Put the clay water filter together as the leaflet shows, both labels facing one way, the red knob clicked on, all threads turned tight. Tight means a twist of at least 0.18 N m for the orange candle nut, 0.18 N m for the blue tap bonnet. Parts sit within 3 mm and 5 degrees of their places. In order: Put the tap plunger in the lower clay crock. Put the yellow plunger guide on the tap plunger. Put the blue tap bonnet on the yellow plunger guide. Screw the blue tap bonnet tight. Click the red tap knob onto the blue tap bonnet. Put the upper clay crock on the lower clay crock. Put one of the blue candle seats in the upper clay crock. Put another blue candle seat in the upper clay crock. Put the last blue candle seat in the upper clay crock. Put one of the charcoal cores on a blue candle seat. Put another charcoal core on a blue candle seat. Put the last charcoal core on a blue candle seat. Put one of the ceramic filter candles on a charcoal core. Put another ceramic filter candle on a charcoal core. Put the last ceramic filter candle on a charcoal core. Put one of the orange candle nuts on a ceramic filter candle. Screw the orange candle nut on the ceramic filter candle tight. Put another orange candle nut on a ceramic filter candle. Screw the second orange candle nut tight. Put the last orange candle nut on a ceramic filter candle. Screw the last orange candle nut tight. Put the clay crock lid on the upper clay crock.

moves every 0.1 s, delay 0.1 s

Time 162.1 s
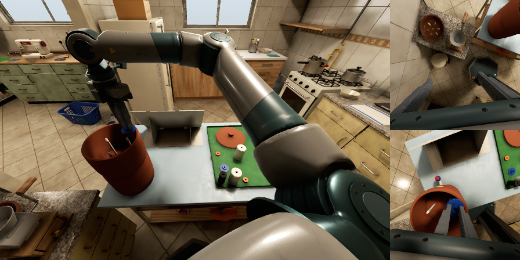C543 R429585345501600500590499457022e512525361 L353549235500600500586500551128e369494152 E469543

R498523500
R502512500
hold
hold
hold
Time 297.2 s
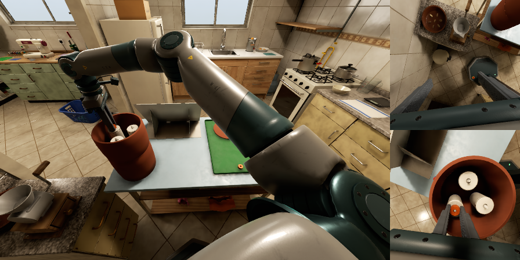C543 R403600362500600500531500405025e486523347 L354548235500600500586500551128e369494152 E469543

R502499500500500500511
hold
hold
hold
R502498499500490500500
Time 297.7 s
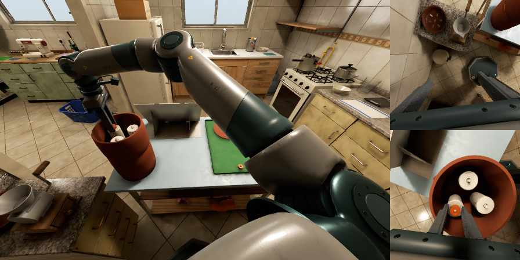C543 R403601362500600500531500405036e487523347 L354548235500600500586500551128e369494152 E469543

R502499500500468500500
R501500500500447501500
R501500500500433501500
R501499500500428501500
R501499499501426500500
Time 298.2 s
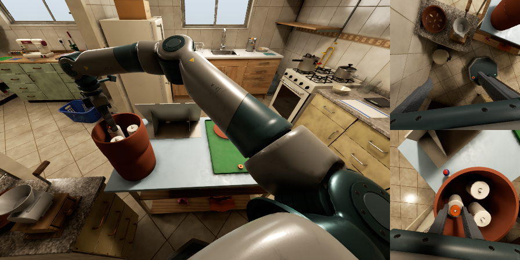C543 R403600362500600499578500438036e487525348 L354548235500600500586500551128e369494152 E469543

R501499499501425500500
R502499498500425500500
R502499498500425500500
R502499499500426501500
R502499500500426501500
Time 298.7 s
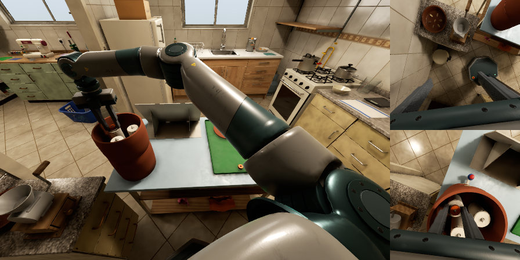C543 R403600362500600500592500539036e487529349 L354548235500600500586500551128e369494152 E469543

R502499500500426501500
R502499500500425500500
R502499499500425500500
R502499499500425500500
R502499499500426500500
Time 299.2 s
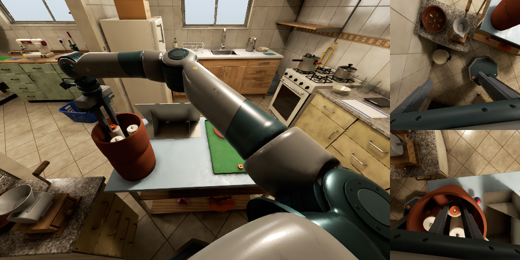C543 R403600362500600500509500600036e488532351 L354548235500600500586500551128e369494152 E469543

R502499500500426500500
R502499500500426500500
R502499500500425500500
R502499499500425500500e497502498
R502499499500425500500
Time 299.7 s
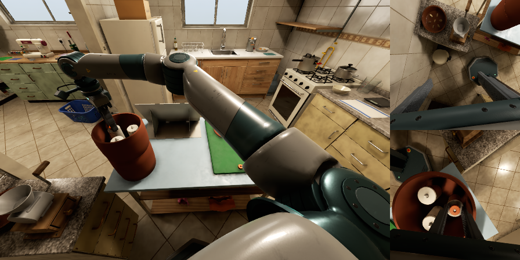C543 R403600362500600500417500556036e488535351 L354548235500600500586500551128e369494152 E469543

R502499499500426500500
R502499499500435500500
R502499500500457500500
R502500500500478500500
hold
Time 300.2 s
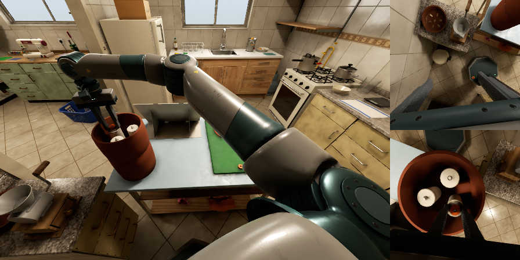C543 R403600362500600500404500471036e488536351 L354548235500600500586500551128e369494152 E469543

hold
hold
R502498499500501500464
hold
hold
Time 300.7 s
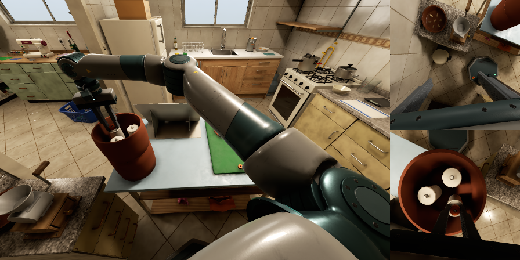C543 R403601362500600500405500468025e488536351 L354548235500600500586500551128e369494152 E469543

hold
R502498499500501500500
R502499500500519500500
R502499500500542500500
R502499500500562500500
R502499500500571500500
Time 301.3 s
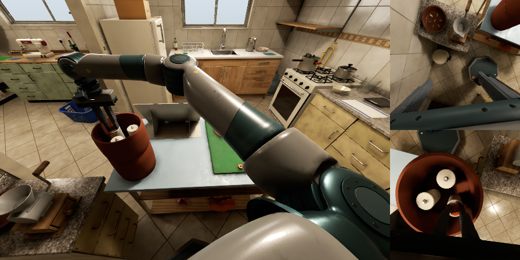C543 R403601362500600500400500495025e488536351 L354548235500600500586500551128e369494152 E469543

R502499500500574500500
R502499500500575500500
R502499501500575500500
R502499501500575500500
R502499501500575500500
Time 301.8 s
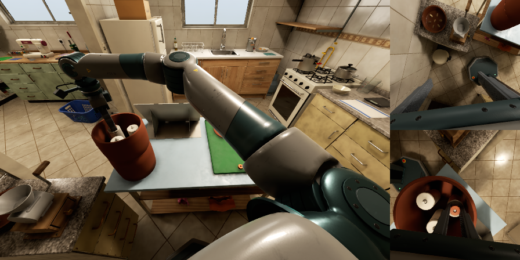C543 R403601362500600500446500584025e488534351 L354548235500600500586500551128e369494152 E469543

R503499501500575500500
R503499501500575500500e497492497
R503499501500575500500
R503499500500575500500
R503499500500575500500
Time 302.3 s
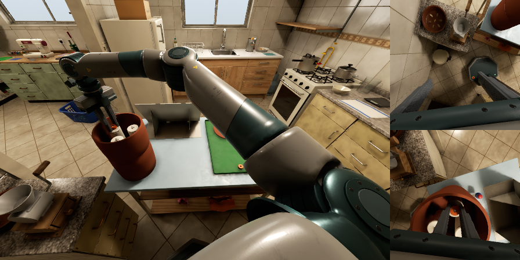C543 R403601362500600500549500587025e488532351 L354548235500600500586500551128e369494152 E469543

R503499500500575500500
R503499500500575500500
R503499500500575500500
R503499500500575500500
R503499500500575500500
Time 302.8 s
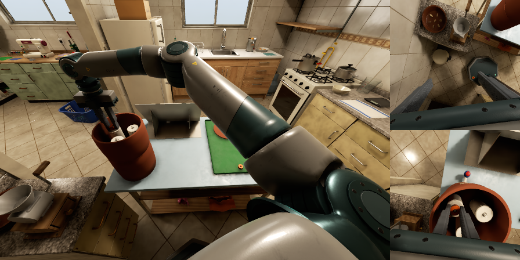C543 R403601362499600500600501499025e488528350 L354548235500600500586500551128e369494152 E469543

R503499499499575500500
R503499499499574500500
R503499499499573500500e494490493
R503499499499555499500
R503499499499532499500
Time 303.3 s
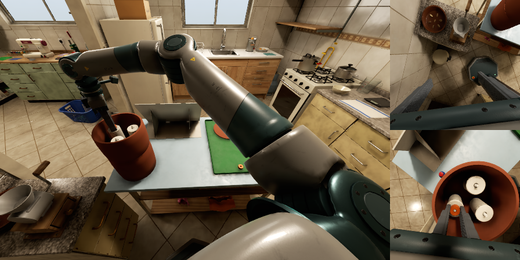C543 R403601362499600500548500412025e488525348 L354548235500600500586500551128e369494152 E469543

hold
hold
R503499499500501499500
hold
hold
hold
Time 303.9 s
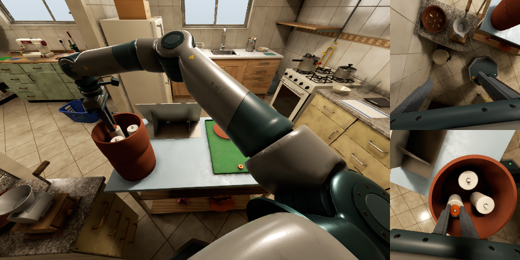C543 R403601362500600500530500405025e487523347 L354548235500600500586500551128e369494152 E469543

R503499499500500500511
hold
hold
hold
R501499499500491500500
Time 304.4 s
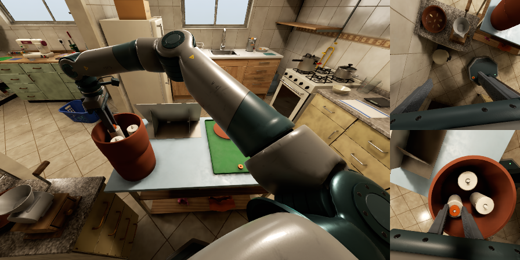C543 R403601362499600500530500405036e487523348 L354548235500600500586500551128e369494152 E469543

R502499499500469500500
R502499500500447500500
R503499500500432500500
R502499500500427500500
R502499500500426500500
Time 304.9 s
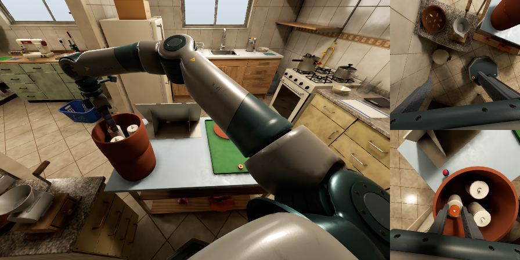C543 R403601362500600500578500437036e488525349 L354548235500600500586500551128e369494152 E469543

R501499500500426500500
R501499500500425500500
R502499499500425500500
R502499499500425501500
R502499499500426501500
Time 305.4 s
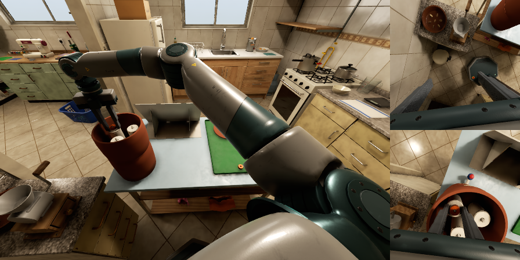C543 R403601362500600500592500538036e488529350 L354548235500600500586500551128e369494152 E469543

R502499500500426501500
R501499500500426500500
R501499500500425500500
R502499499500425500500
R502499499500425501500
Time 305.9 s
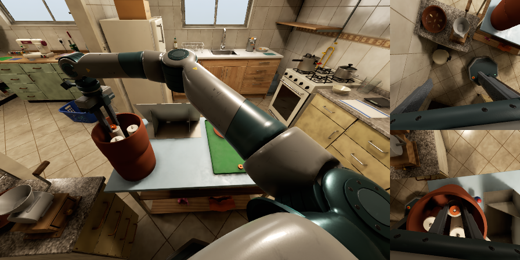C543 R403601362500600500511500599036e488533351 L354548235500600500586500551128e369494152 E469543

R502499500500426501500
R502499499500426500500
R502499499500426500500
R502499499500426500500
R502499499500425500500
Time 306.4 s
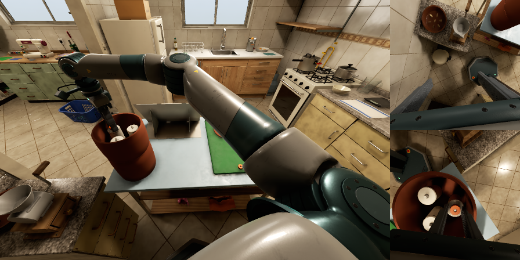C543 R403601362500600500418500557036e488535351 L354548235500600500586500551128e369494152 E469543

R502499500500425500500
R502499499500434500500
R501499500500457500500
R502499500500479500500
hold
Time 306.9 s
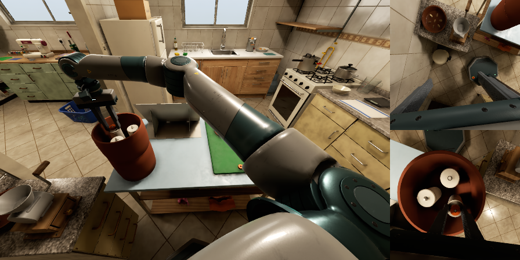C543 R403601362500600500404500472036e488537352 L354548235500600500586500551128e369494152 E469543

R502499499
hold
R502499499500500501464
hold
R502499500
hold
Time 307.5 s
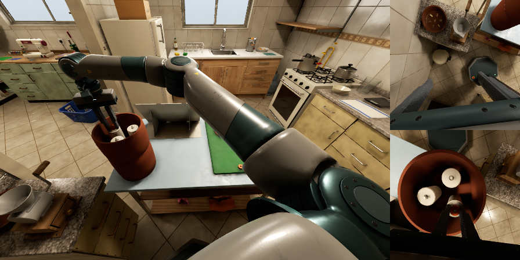C543 R403601362500600500405500469025e488537352 L354548235500600500586500551128e369494152 E469543

R502499500500502500500e497498497
R502499500500518500500
R502499500500541500500
R502499500500559500500
R502499500500568500500
R502499500500570500500
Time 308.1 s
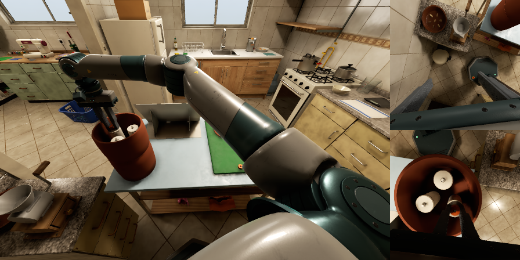C543 R403601362500600500400500504025e488536352 L354548235500600500586500551128e369494152 E469543

R502499500500571500500
R502499499500571500500
R502499499500571500500
R502499499500571500500
R502499499500571500500e496493496
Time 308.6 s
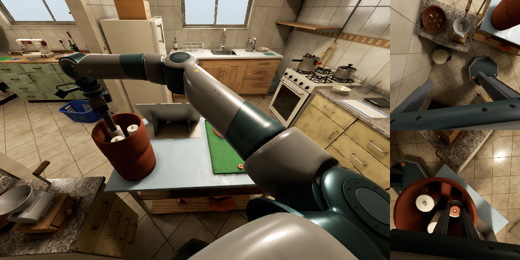C543 R403601362500600500451500587025e488535351 L354548235500600500586500551128e369494152 E469543

R502499499500571500500
R502499499499572500500
R502499499499572500500
R502499499499571500500
R502499499499571500500
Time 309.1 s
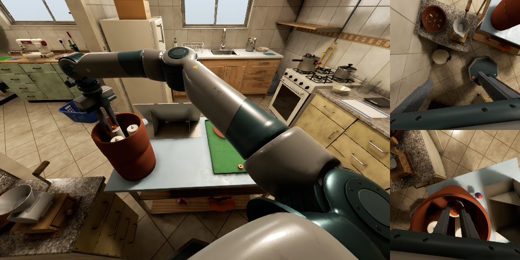C543 R403601362500600500549500587025e488531351 L354548235500600500586500551128e369494152 E469543

R502499499499571500500
R502499499499571500500
R502499499500571500500
R502499499500566500500
R502499499500560500500
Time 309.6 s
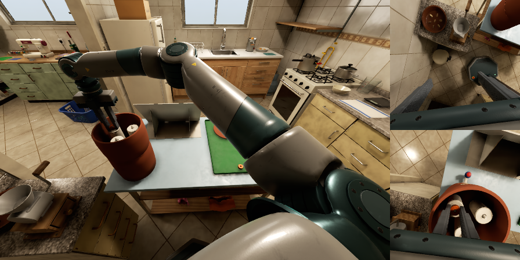C543 R403601362500600500600500504025e488529350 L354548235500600500586500551128e369494152 E469543

R502499499500549500500
R502499499500538500500
R502499499500524500500
R502499499500513500500
hold
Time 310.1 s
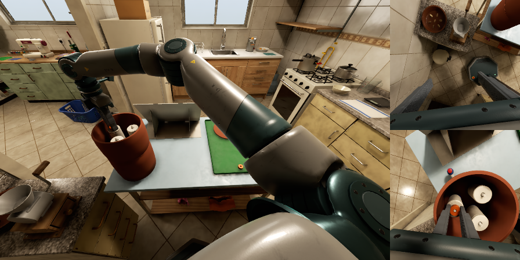C543 R403601362500600500581500441025e488527349 L354548235500600500586500551128e369494152 E469543

hold
hold
R502499499500501500515
hold
hold
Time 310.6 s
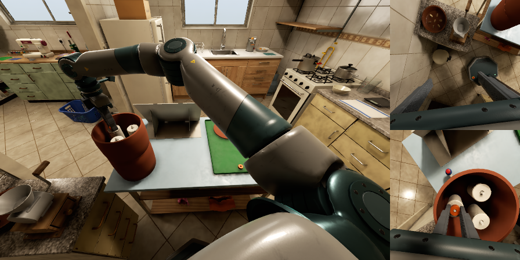C543 R403601362500600500578500438029e488526349 L354548235500600500586500551128e369494152 E469543

hold
R502498500
R502489500
R502476500
R510459499500498501500e504477497
R521447499500495500500e517467499
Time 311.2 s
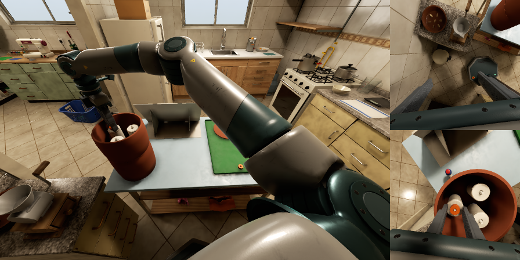C543 R403598362500600500578500437040e488525348 L354548235500600500586500551128e369494152 E469543

R543454499500492500500e540467512
R565472499500489500500
R582491499499486500500
R589500500499484500500
R590507499499482500500
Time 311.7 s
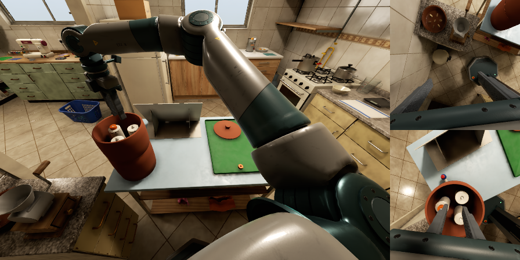C543 R421584362500600501584501447040e507513355 L354548235500600500586500551128e369494152 E469543

R589511497499481499500
R587519495499480499500
R585525495499479499500
R583533495499478499500
R581540495499478499500e573525506
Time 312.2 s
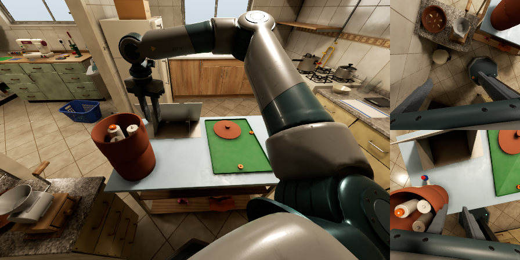C543 R456589361499600501596501471040e542514364 L353548235500600500586500551128e369494152 E469543

R579544494499477499500
R577546493500477499500
R576545493500476499500
R576545493500477500500
R576546493499477500500
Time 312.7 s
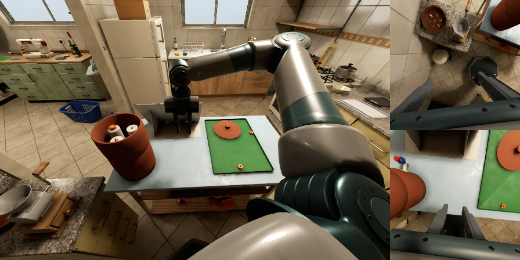C543 R488607358500600500600500504040e572526364 L353548235500600500586500551128e368494152 E469543

R575546493499477500500e571533477
R575546493500478499500
R575545494500478499500
R575545493500480499500
R575545494500480500500
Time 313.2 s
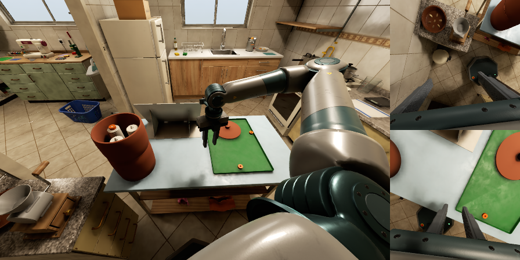C543 R519626356500600500593501536040e602541354 L353548235500600500586500551128e368494152 E469543

R575546493500482500500
R575546493500483500500
R572546493501485499500
R567545494501486499500
R552542495501489499500
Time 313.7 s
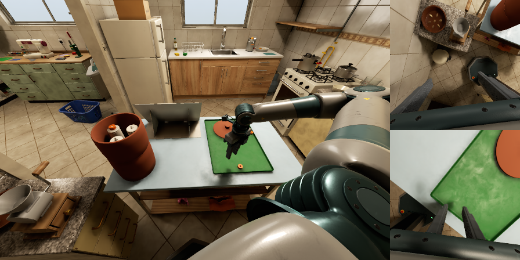C543 R549645354499600499581501559040e628553333 L353548235500600500586500551128e368494152 E469543

R535537497500492500500
R518525498
R507513499
hold
hold
